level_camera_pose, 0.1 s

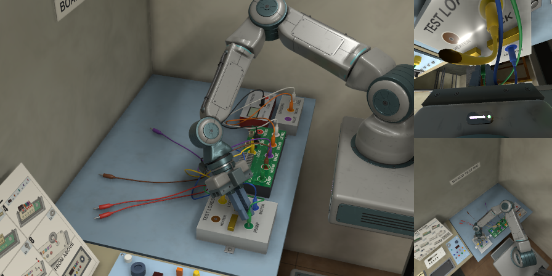R 111 932 976, 46 74 -48, 72 1 69, 10. Base. Camera 1008, 1 58 81, 100 -1 0
R528733494546574452572501569010 B500500500

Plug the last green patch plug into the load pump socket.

R528736494546575452572500569000
